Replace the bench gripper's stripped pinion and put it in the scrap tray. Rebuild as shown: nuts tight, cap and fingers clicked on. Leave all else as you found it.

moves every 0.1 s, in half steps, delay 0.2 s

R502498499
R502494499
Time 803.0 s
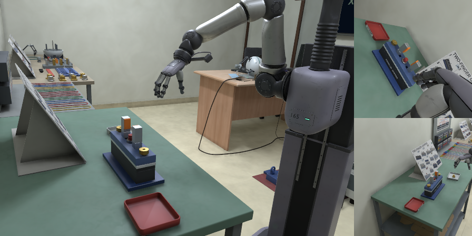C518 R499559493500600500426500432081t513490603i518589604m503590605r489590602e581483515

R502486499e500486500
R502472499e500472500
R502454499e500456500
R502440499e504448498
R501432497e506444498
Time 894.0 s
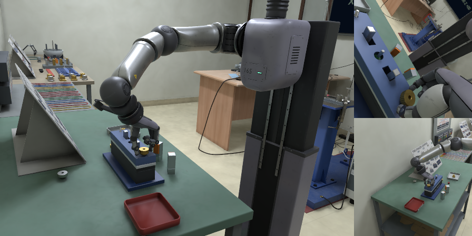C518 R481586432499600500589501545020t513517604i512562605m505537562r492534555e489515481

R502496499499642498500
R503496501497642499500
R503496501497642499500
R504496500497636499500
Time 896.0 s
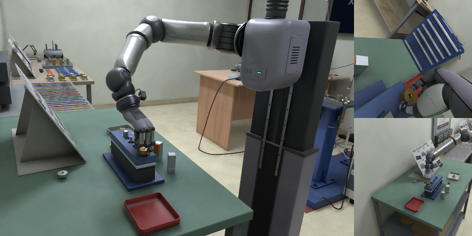C518 R481585433500600500572500431012t513524605i512560606m505537562r492534555e479508510

R504500498501370502500t501517494i502481494
R503498501500354500500m500500497
R504498500502350499500m500500497r500500498
R504498500502348499500i503482495r500500498
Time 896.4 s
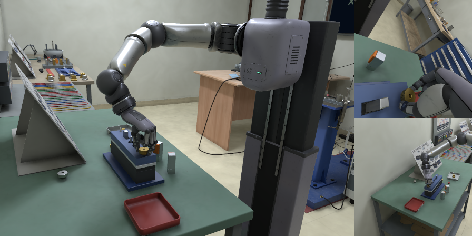C518 R481586432499600500598501483010t513525604i512558605m505537559r492534552e481513497

R504498500502348499500m500500497r500500498
R503498501502346499500
R503498501503346501500t502517495i503483495m500500498r500500498
R503498501503346501500m500500498
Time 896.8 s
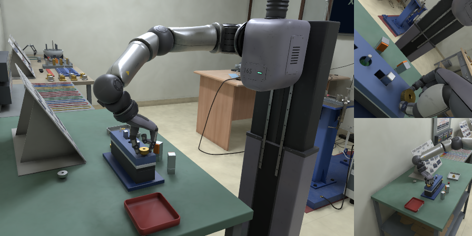C518 R481586432500600499580501560011t513523604i512557605m505537556r492534550e489516480

R503498501503346501500
R501498502503346501500i502484495m500501498r500501498
R501498502501346502500
R501498502501348502500e494434518
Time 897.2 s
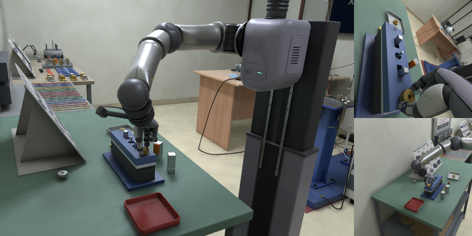C518 R481585432500600500509500600011t513523605i513556605m505537554r492534548e493511474

R502498504500348500500
R501498502502348499500
R501498502502346499500
R501498502502346499500
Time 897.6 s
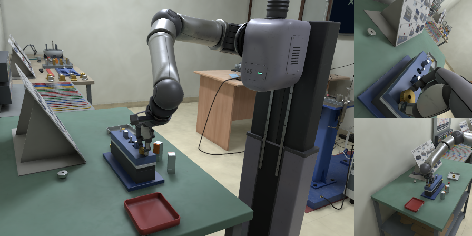C518 R481585432500600500425500567012t513523605i512556605m505538553r492535547e492501478

R501498502500348500500
R501498502500348500500
R501498502500348500500
R501498502500348500500
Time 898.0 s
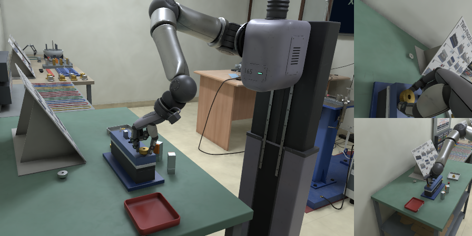C518 R481585432500600500400500500012t514522605i512555605m505538553r492535547e488492487

R503498501500346500500
R503498501500354500500
R502498504500392500500t499519494i502485496r500501500
hold
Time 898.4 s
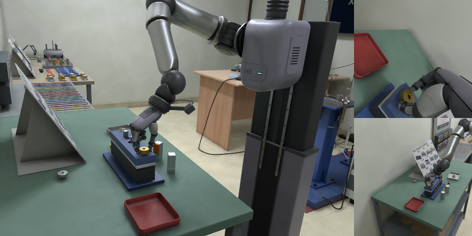C518 R481585432500600501432500427012t514523605i512556605m505538553r492535547e485487500

hold
Ri503482494
hold
hold
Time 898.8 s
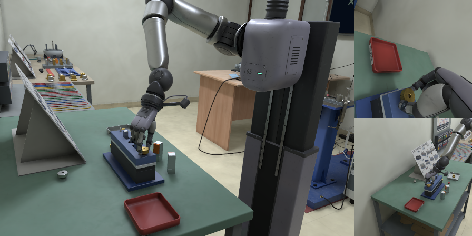C518 R482585433499600501454500411011t514525604i512558606m505538553r492536547e485486503

Rt499513496i502486496
R499498498499506498500t500504499i501495499
R499498498499512498500t500499500i500501500e495508504
R499498498500524500500t500498500i500502500
R499498498500558500500t500497500i500503500
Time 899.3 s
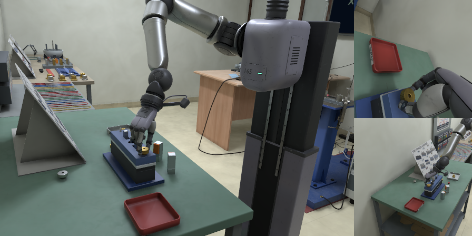C518 R481585433500600500453500412013t514523605i512559606m505538553r492536547e485486503

R502498499500596500500t500496500i500504500
R504500498498626501500t499495500i500502500m500499504r500499504
R504500498498640501500m500500505r500498505
R504500500501646502500t499498500m500500505r500498506
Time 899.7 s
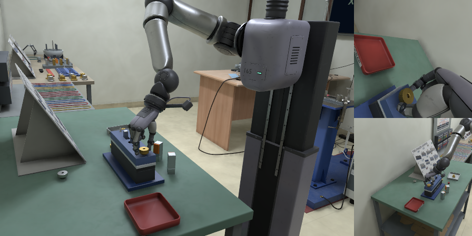C518 R481585432501600500416500446019t514518605i512562606m505537555r492535549e485488499

R503498501501646502500m500500505r500499504e521540417
R504498500503648501500m500499503r500500503
R506498499500648500500m500499503r500500502
R506498499500646500500m500500502
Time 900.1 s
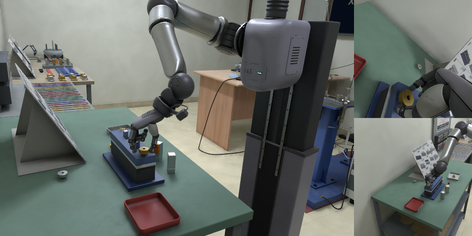C518 R481585432500600499403500522020t513517605i512562606m505537560r492534554e489493486

R506498499500646500500m500500502
R504498500502646499500
R504500500502646499500
R504500500500646500500
